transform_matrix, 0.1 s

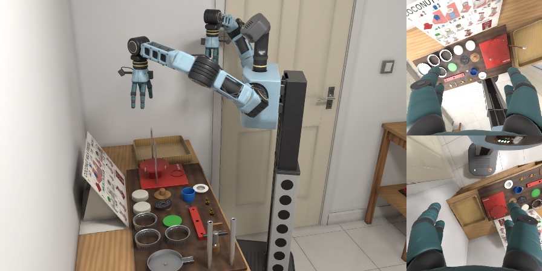R 280 -130 538, 0 0 -100, 0 100 0, 112, tips 19 -66 131, 19 66 131, -19 66 131, -19 -66 131. L 522 248 467, 0 0 -100, 0 -100 0, 112, tips 19 66 131, 19 -66 131, -19 -66 131, -19 66 131. Base. Camera 87 1698 967, 11 -91 -40, -99 -13 1
right matrix: -1.000 0.000 -0.001 0.280 0.000 1.000 0.000 -0.130 0.001 0.000 -1.000 0.538; gripper: 0.112; thumb: 0.019 -0.066 0.131; index: 0.019 0.066 0.131; middle: -0.019 0.066 0.131; ring: -0.019 -0.066 0.131
left matrix: 1.000 0.000 -0.001 0.522 0.000 -1.000 -0.001 0.248 -0.001 0.001 -1.000 0.467; gripper: 0.112; thumb: 0.019 0.066 0.131; index: 0.019 -0.066 0.131; middle: -0.019 -0.066 0.131; ring: -0.019 0.066 0.131
base: 0.000 0.000 0.000

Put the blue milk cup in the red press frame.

right matrix: -1.000 0.000 -0.003 0.281 0.000 1.000 0.000 -0.131 0.003 0.000 -1.000 0.538
left matrix: 1.000 0.000 -0.003 0.519 0.000 -1.000 0.000 0.248 -0.003 0.000 -1.000 0.458; gripper: 0.111; thumb: 0.019 0.061 0.131; index: 0.019 -0.061 0.131; middle: -0.019 -0.061 0.131; ring: -0.019 0.061 0.131
